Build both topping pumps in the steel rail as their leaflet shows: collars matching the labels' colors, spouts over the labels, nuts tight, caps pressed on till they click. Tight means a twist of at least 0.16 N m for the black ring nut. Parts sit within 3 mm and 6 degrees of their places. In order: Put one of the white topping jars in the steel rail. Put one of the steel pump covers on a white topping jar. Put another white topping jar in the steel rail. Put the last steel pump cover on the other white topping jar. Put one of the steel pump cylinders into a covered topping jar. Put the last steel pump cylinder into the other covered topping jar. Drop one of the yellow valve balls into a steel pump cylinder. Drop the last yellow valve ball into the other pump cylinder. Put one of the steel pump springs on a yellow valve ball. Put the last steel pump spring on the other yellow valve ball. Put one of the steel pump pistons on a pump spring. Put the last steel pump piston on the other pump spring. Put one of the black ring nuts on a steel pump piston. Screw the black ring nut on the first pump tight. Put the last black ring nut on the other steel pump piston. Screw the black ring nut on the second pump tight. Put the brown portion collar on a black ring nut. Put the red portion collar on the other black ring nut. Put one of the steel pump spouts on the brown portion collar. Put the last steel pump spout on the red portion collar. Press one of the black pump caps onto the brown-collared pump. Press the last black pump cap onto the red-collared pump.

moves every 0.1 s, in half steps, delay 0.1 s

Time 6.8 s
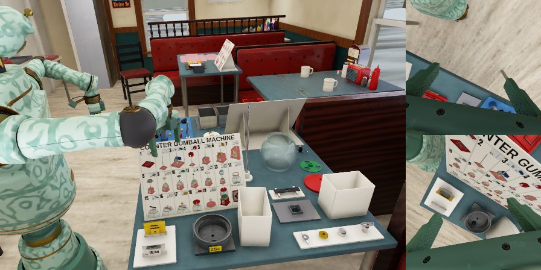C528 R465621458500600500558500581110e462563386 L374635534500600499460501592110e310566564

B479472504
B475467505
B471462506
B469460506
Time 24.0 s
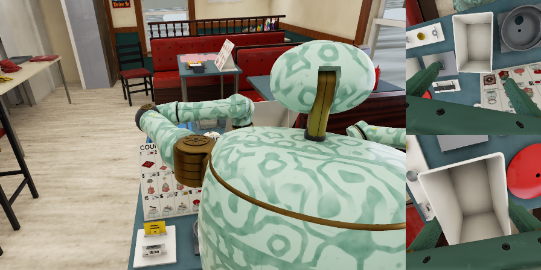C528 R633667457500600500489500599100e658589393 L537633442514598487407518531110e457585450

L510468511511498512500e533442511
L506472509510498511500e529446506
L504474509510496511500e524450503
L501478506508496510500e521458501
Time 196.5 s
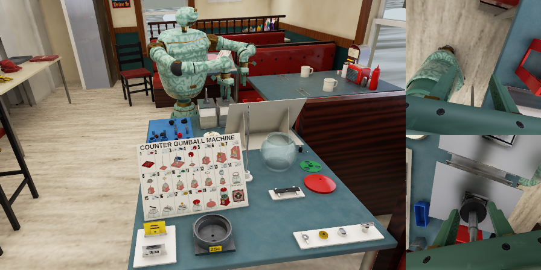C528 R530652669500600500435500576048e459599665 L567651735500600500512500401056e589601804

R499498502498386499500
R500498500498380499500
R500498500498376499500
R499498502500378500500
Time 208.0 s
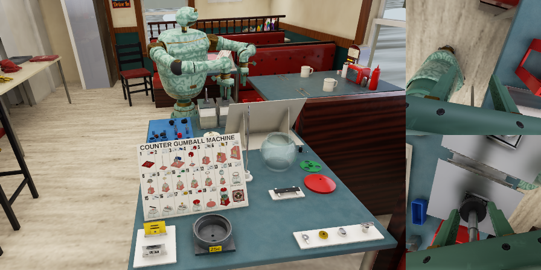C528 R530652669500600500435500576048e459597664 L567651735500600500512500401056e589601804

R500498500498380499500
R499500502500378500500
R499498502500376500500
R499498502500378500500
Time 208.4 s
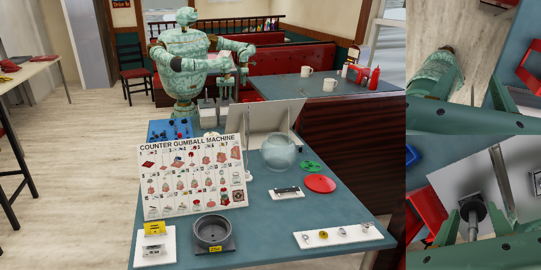C528 R530652669500600500400500494048e459592664 L567651735500600500512500401056e589601804

R500498500498376499500
R500498500498378499500
R497500501500376500500
R499498502500378500500
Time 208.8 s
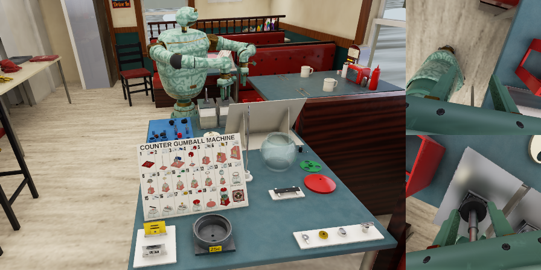C528 R530652669500600500442500419048e459587664 L567651735500600500512500401056e589601804

R499500502500380500500e502490501
R500498500500378500500
R500500500500378500500
R500498500500378500500
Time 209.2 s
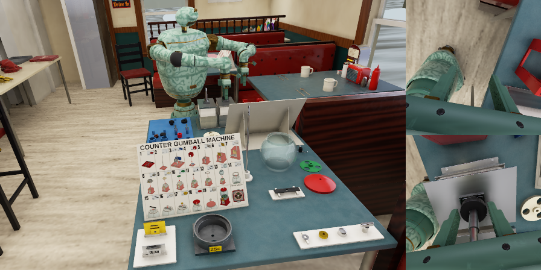C528 R530652669500600500515500401048e460584664 L567651735500600500512500401056e589601804

R499498502500376500500
R497498501500378500500
R497500501500378500500
R500498500500380500500
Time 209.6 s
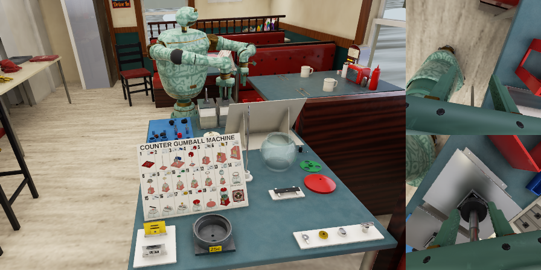C528 R530652669500600500587500450048e460581664 L567651735500600500512500401056e589601804

R500498500500378500500
R500500500500382500500
R499500502500398500500
R499498502500422500460
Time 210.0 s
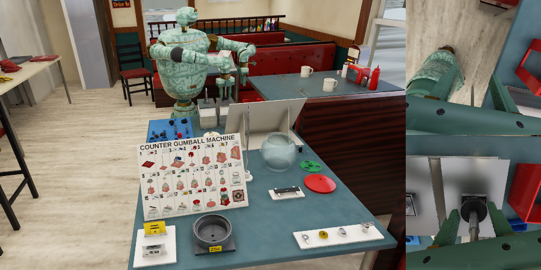C528 R530652669500600500594500535048e461579665 L567651735500600500512500401056e589601804

R499498502500454500460
R498498499500482500490
R498498499500496500490
R498498499500500500490
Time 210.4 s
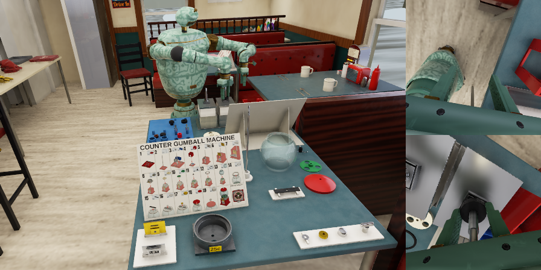C528 R530652669500600500567500574041e461578665 L567651735500600500512500401056e589601804

hold
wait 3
R500498500498532499500
R500498500500566500500
R499498502500592500500e498514496
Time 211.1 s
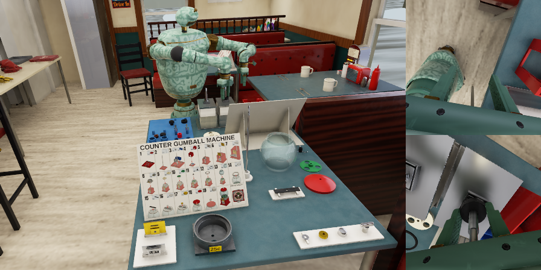C528 R530652669500600500573500569041e461578665 L567651735500600500512500401056e589601804

R499498502500606500500
R500498500500612500500
R500498500500614500500
R500498500500614500500
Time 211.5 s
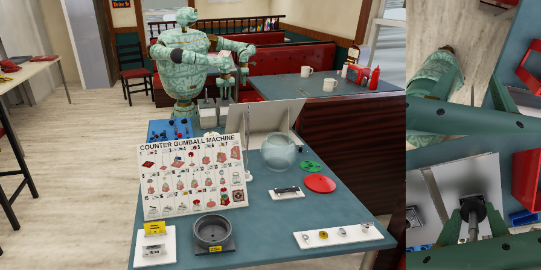C528 R530652669500600500600500504041e461580664 L567651735500600500512500401056e589601804

R500498500500614500500
R498498499501614498500
R497498501500614500500
R499498502500614500500
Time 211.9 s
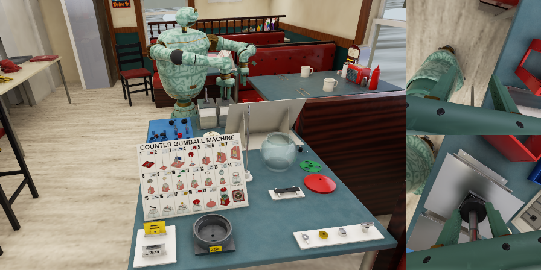C528 R530653669500600500571500429041e460583664 L567651735500600500512500401056e589601804

R499498502500614500500e498518499
R499498502500612500500
R499498502500614500500
R499498502500614500500
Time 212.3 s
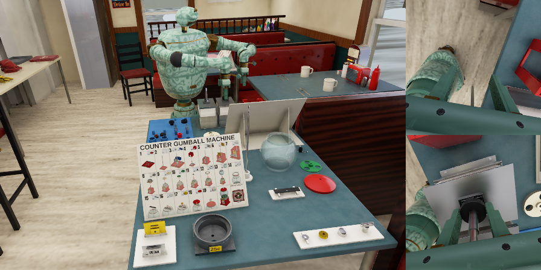C528 R530653669500600500497500400041e459586664 L567651735500600500512500401056e589600804

R499498502500610500500
R499498502500594500500
R499498502501576498500
R499498502501558498500
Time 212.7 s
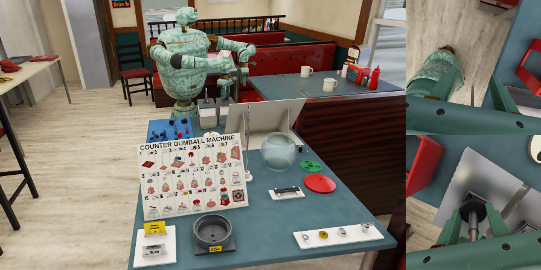C528 R530653669500600500428500431041e459588664 L567651735500600500512500401056e589601804

R499498502500546500500
R499498502500540500500
R499498502500538500500
R499498502500538500500
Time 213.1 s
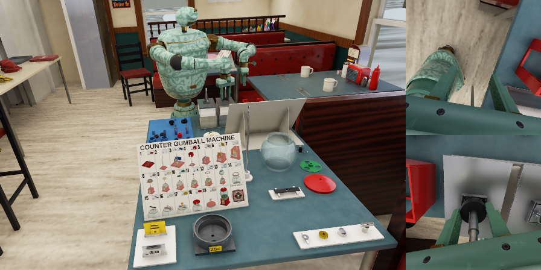C528 R530653669500600500409500458041e459590664 L567651735500600500512500401056e589601804

R499498502500538500500
R499496502501538498500
R499496502501538498500e500514500
R500498500500538500500
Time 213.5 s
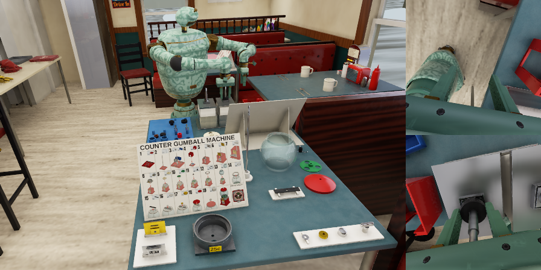C528 R530653669500600499401500485041e459591664 L567651735500600500512500401056e589601804

R500498500502538501500
R499496502500538500500
R499496502500538500500
R499496502500538500500
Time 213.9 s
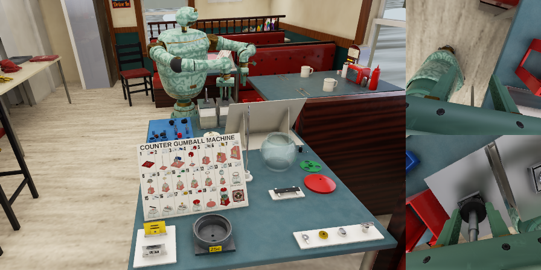C528 R530653669500600500401500516041e459594664 L567651735500600500512500401056e589600804

R499496502500538500500
R500496500500538500500
R500496500501538498500
R499496502501538498500
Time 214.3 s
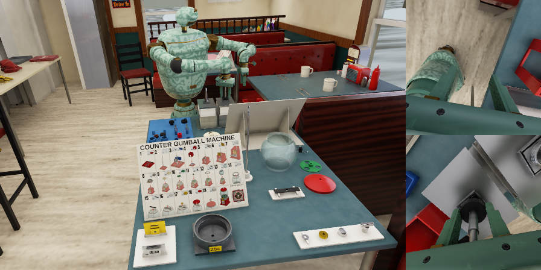C528 R530653669500600500408500539041e459595664 L567651735500600500512500401056e589601804

R499496502500538500500
R500496500500528500500
R500496500500520500500
R499498502500498500500
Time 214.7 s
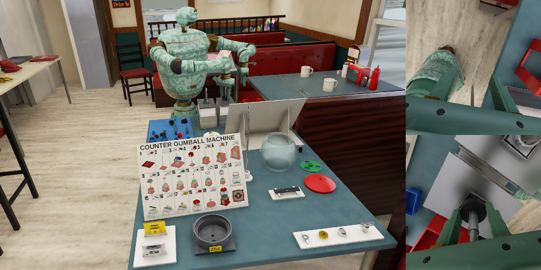C528 R530653669500600500422500563041e459596664 L567651735500600500512500401056e589600804

hold
hold
hold
hold
R499498502500500500513
